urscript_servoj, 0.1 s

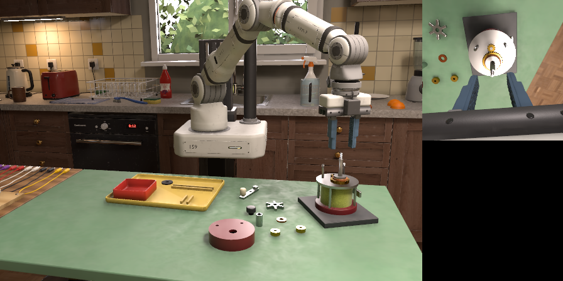R joints -39 46 66 0 68 20, 580 425 188, 0 0 -100, -33 94 0, 42. Torso joints 535. Base. Camera 1568 271 438, -96 -17 -24, -17 99 -2
servoj([-0.6850, 0.8048, 1.1507, -0.0014, 1.1875, 0.3462])
rq_move(159)
set_torso([0.535])
set_base([0.000, 0.000, 0.0000])

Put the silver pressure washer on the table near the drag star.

servoj([-0.6843, 0.8110, 1.1598, 0.0002, 1.1714, 0.3440])
